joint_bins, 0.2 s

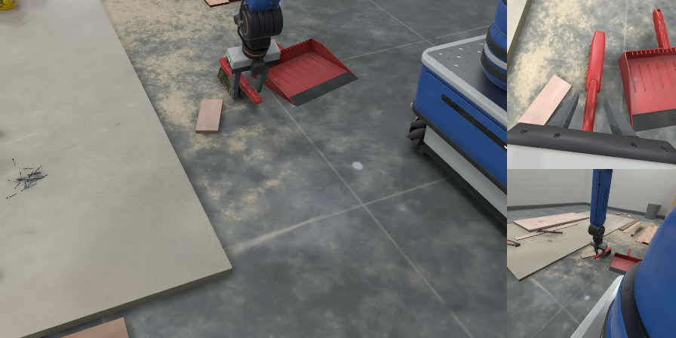R joints 45 66 112 -132 22 -2, 699 -597 50, 0 -39 -92, -100 0 0, 62. Camera 1173 648 880, -28 -71 -64, -92 38 -2

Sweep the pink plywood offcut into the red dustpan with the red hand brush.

128 128 128 127 128 129 43
